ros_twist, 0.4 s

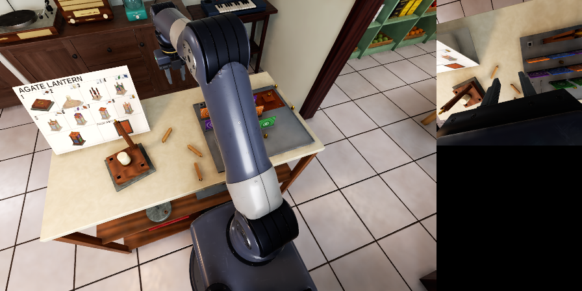R 653 78 272, 10 1 -99, 11 -99 0, 42. Base. Camera 8 131 757, 52 -18 -84, -33 -94 0

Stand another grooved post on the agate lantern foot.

twist: {linear: {x: 0.082, y: -0.228, z: -0.010}, angular: {x: 0.01, y: -0.11, z: -0.14}}
gripper: {position: 0.042}
cmd_vel: {linear: {x: 0.000, y: 0.000}, angular: {z: 0.000}}
